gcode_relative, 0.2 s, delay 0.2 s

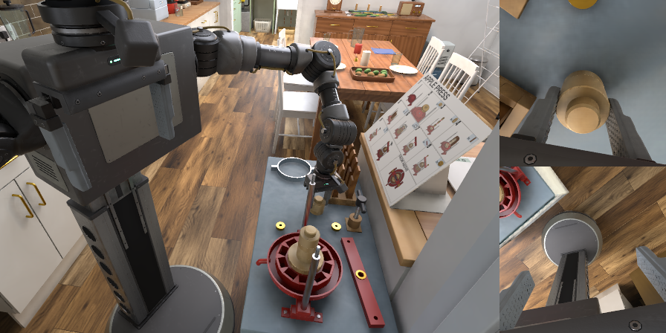R 341 -183 1316, 0 0 -100, 0 -100 0, 110. L 426 415 796, 0 0 -100, -67 -74 0, 49. Base. Camera 607 -345 1502, -42 68 -60, 85 53 1

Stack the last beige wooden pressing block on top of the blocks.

T2 G91 G1 X1.5 Y-1.6 Z5.4 A0.0 B0.0 C0.0 S38.3
